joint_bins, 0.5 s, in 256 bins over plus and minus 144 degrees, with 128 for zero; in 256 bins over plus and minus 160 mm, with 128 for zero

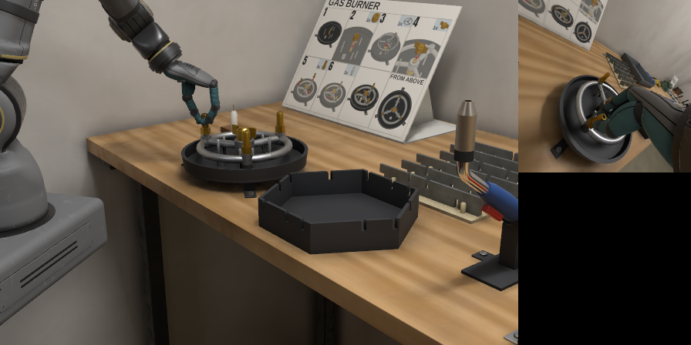R joints 57 18 55 118 -66 60 119, 444 -151 946, 7 -4 -100, 13 -99 5, 2, tips 14 31 104, 16 50 106, 3 41 104. Torso joints 524. Base. Camera -659 -649 1255, 89 32 -33, 33 -94 -2

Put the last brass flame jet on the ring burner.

116 143 121 106 138 153 151 0 127 122 131 128 134 130 128 128 128 128 128 128 128
